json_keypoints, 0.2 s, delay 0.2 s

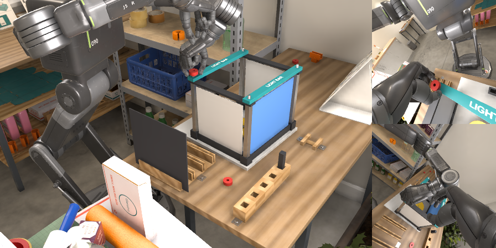R 470 -78 1226, 3 9 -100, 16 98 10, 23, tips 15 28 125, 24 66 126, 7 66 126, -10 40 66, -22 39 59. L 416 4 1071, 0 0 -100, 84 54 0, 17, tips 17 -24 124, 15 -67 125, 7 -44 66, -10 -42 58, -22 -40 54. Base. Camera 918 -1007 1629, -39 73 -56, 90 44 -5
{"right": {"points": [465.9, -88.9, 1345.8, 466.3, -99.0, 1224.3, 473.4, -56.8, 1228.4], "thumb": [14.5, 27.6, 124.9], "index": [24.2, 65.6, 125.9], "middle": [6.5, 65.6, 125.6], "ring": [-9.7, 39.9, 66.0], "little": [-21.7, 39.0, 59.2]}, "left": {"points": [415.3, 3.3, 1190.7, 431.0, 13.6, 1070.8, 400.3, -6.3, 1070.7], "thumb": [16.5, -24.2, 124.2], "index": [15.1, -67.4, 125.5], "middle": [6.8, -44.3, 65.6], "ring": [-9.6, -42.1, 58.1], "little": [-21.7, -40.2, 53.5]}, "base": [0.0, 0.0, 0.000]}

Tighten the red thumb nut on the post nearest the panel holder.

{"right": {"points": [465.4, -86.3, 1346.4, 465.8, -96.6, 1224.9, 472.9, -54.3, 1229.0], "thumb": [14.6, 27.4, 124.9], "index": [24.2, 65.1, 125.8], "middle": [6.5, 65.2, 125.5], "ring": [-9.7, 40.6, 65.1], "little": [-21.4, 39.4, 58.9]}, "left": {"points": [416.1, 5.3, 1190.1, 419.9, 26.3, 1070.3, 412.2, -13.3, 1069.9], "thumb": [15.6, -21.8, 124.1], "index": [15.1, -71.5, 125.4], "middle": [6.3, -43.6, 70.2], "ring": [-9.5, -40.9, 61.3], "little": [-20.9, -39.7, 56.2]}, "base": [-0.1, 0.0, 0.000]}
